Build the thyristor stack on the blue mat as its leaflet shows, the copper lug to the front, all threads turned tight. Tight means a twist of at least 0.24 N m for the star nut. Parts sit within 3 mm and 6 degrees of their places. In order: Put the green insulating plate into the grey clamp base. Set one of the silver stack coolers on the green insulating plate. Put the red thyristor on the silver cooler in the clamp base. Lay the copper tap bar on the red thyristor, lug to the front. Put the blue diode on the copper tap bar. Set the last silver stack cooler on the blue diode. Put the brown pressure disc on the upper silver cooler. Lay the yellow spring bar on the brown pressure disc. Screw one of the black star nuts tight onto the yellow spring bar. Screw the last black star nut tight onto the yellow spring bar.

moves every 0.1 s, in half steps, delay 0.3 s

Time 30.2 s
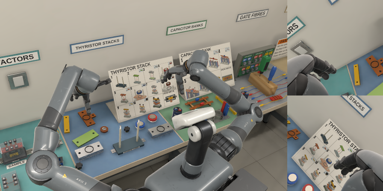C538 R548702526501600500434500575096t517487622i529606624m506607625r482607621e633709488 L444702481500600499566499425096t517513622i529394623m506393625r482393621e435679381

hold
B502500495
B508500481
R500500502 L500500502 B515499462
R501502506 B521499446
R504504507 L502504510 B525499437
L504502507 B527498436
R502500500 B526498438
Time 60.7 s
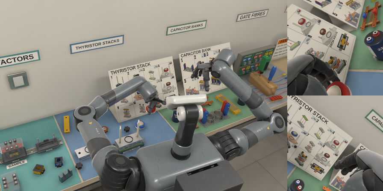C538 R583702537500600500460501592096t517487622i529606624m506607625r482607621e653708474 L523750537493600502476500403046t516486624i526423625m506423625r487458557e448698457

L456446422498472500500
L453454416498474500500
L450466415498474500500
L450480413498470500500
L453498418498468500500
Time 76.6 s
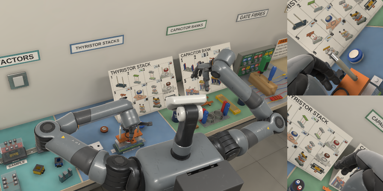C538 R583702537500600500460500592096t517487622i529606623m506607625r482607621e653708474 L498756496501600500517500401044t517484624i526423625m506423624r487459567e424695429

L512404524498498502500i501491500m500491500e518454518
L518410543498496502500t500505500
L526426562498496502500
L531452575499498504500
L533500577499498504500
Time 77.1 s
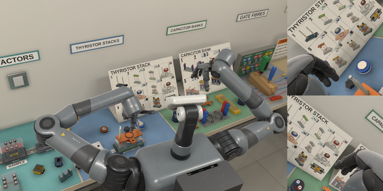C538 R583702537501600500460500592096t517487622i529606624m506607625r482607621e653708474 L500735500499600500519500402066t517495624i527412625m506412624r487459567e427685432

L530550569501496504500
L523582556500496502500
L516596546500496502500
L515600540
L515602538502498502500
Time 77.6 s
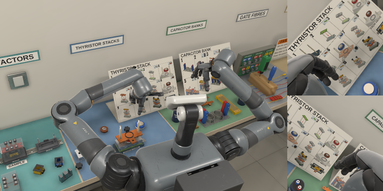C538 R583702537501600500460500592096t517487622i529606623m506607625r482607621e653708474 L507734519496600498522499402068t517496624i527411625m506411624r487459567e440687448

L514594536501498504500
L513586532501496504500
L510564525
L505542515
L503522505
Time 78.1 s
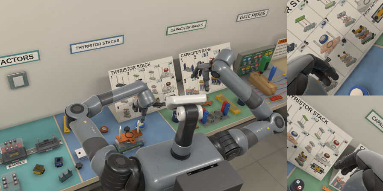C538 R583702537501600500460500592096t517487622i529606624m506607625r482607621e653708474 L511759530493600498524499403068t517496624i527411625m506411624r487459567e448698457

hold
hold
hold
L497512503
L495524503
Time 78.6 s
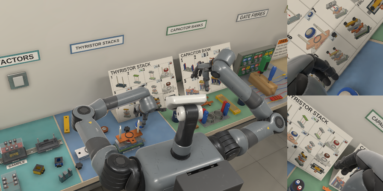C538 R583702537501600500460500592096t517487622i529606623m506607625r482607621e653708474 L513767533493600498525500403068t517496624i527411625m506411624r487459567e450701458

L496532501
L498532500t500497500i500502500m500503500
L498530500t500495500i500504500m500505500
L500526500t500495500m500505500
L500516500t500495500i500504500m500505500
